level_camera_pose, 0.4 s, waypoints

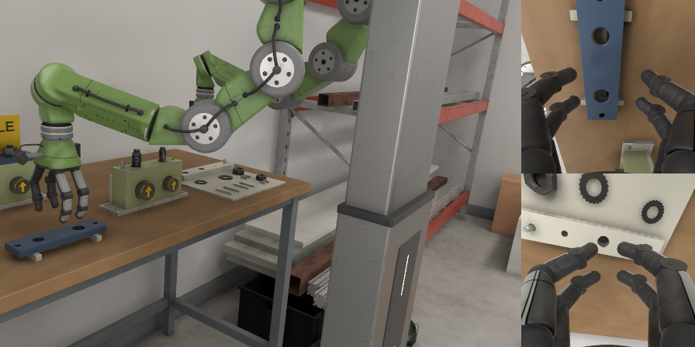R -165 315 1546, 0 100 0, -35 0 -93, 20, tips 19 -18 146, 18 18 147, -18 18 146, -18 -17 146. L -391 358 942, 0 100 0, -82 0 57, 70, tips 18 44 147, 18 -42 147, -18 -42 147, -18 43 147. Base. Camera 426, 2 25 97, 100 -9 0
R459579636500600500465500407020t500500500i500500500m500500500r500500500 L402589486500600500418500557070t500500500i500500500m500500500r500500500 B500500500

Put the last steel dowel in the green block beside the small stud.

R473589668501600500444500417020t500500501
